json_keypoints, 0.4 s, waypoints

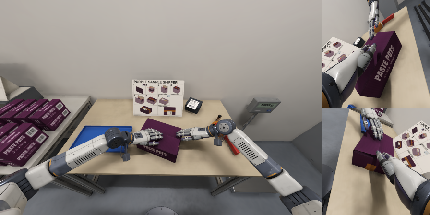R 451 -183 92, -15 13 -98, 50 86 4, 29, tips 56 104 74, 26 144 97, 4 152 103, -16 143 99, -39 121 88. L 442 82 90, 9 -17 -98, -46 87 -19, 29, tips 55 -104 74, 27 -143 97, 4 -152 104, -19 -142 100, -40 -123 85. Base. Head 0 43. Camera 128 3 688, 73 0 -68, 0 -100 0
{"right": {"points": [469.5, -198.4, 209.9, 438.7, -204.0, 91.4, 463.4, -161.6, 93.2], "thumb": [55.8, 104.0, 74.0], "index": [26.5, 143.7, 96.7], "middle": [3.8, 152.4, 103.1], "ring": [-16.1, 143.2, 99.3], "little": [-39.3, 120.6, 88.3]}, "left": {"points": [431.4, 102.3, 208.1, 430.6, 103.1, 85.6, 453.1, 60.8, 95.0], "thumb": [55.2, -103.5, 74.3], "index": [27.1, -143.0, 96.9], "middle": [3.9, -151.8, 103.6], "ring": [-18.9, -141.9, 100.1], "little": [-39.9, -122.7, 85.1]}, "base": [0.0, 0.0, 0.000], "head": [0.000, 0.749]}

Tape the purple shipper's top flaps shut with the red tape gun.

{"right": {"points": [477.0, -203.0, 202.8, 442.2, -210.5, 85.8, 466.7, -170.9, 85.3], "thumb": [55.4, 103.9, 74.0], "index": [27.0, 142.9, 97.6], "middle": [-1.3, 147.8, 107.6], "ring": [-27.4, 136.7, 104.7], "little": [-40.3, 122.9, 84.9]}, "left": {"points": [431.5, 86.7, 180.1, 436.3, 79.4, 58.0, 465.3, 42.7, 71.0], "thumb": [56.1, -103.5, 73.6], "index": [26.9, -142.9, 97.4], "middle": [2.9, -151.7, 103.7], "ring": [-17.8, -145.3, 97.9], "little": [-39.7, -122.2, 85.6]}, "head": [0.002, 0.749]}
